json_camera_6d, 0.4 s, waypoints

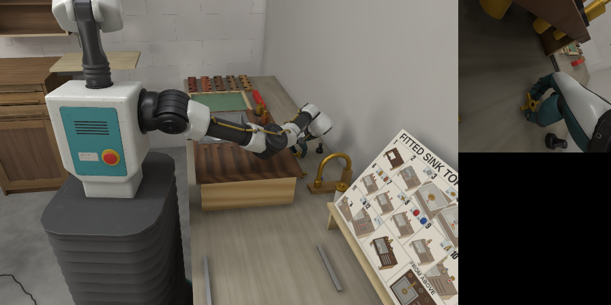R 307 1 1436, 16 74 65, -68 -40 62, 31, tips 15 23 124, 24 71 126, 6 69 125, -10 40 66, -22 39 60. Base. Camera 786, 1 -84 -54
{"arm": {"position": [0.307, 0.001, 1.436], "rotation": [-0.719, 0.539, -0.438, -0.676, -0.400, 0.618], "gripper": 0.031, "thumb": [0.015, 0.023, 0.124], "index": [0.024, 0.071, 0.126], "middle": [0.006, 0.069, 0.125], "ring": [-0.010, 0.040, 0.066], "little": [-0.022, 0.039, 0.060]}, "base": [0.000, 0.000, 0.000]}

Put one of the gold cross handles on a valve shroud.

{"arm": {"position": [0.308, 0.003, 1.437], "rotation": [-0.719, 0.540, -0.437, -0.676, -0.397, 0.621], "gripper": 0.010, "thumb": [0.015, 0.029, 0.124], "index": [0.024, 0.062, 0.125], "middle": [0.006, 0.062, 0.125], "ring": [-0.010, 0.040, 0.065], "little": [-0.021, 0.039, 0.060]}, "base": [0.000, 0.000, 0.000]}
